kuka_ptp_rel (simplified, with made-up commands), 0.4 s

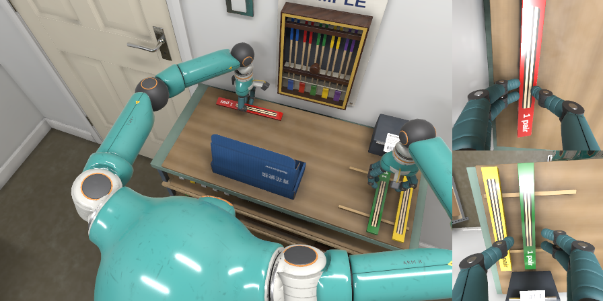R joints 73 91 -52 106 97 -88 -56, 446 -388 935, -1 0 -100, 0 100 0, 43, tips 0 -31 146, 12 30 147, -12 29 147. L joints 102 35 -77 54 -89 86 -137, 628 110 884, 0 0 -100, -100 -4 0, 16, tips 0 13 144, 12 -20 146, -12 -20 145. Torso joints 442. Base. Camera -128 -234 1855, 48 29 -83, 39 -92 -9

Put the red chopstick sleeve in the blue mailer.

R: GRIP(44.2)
L: PTP_REL {A1 0.19, A2 0.92, A3 0.13, A4 1.94, A5 0.14, A6 0.36, A7 1.09}
L: GRIP(20.5)
L: SET_thumb({thumb_x 0.0, thumb_y 12.9, thumb_z 4.3})
L: SET_index({index_x 0.0, index_y -9.3, index_z 1.5})
L: SET_middle({middle_x 0.0, middle_y -7.0, middle_z 1.3})
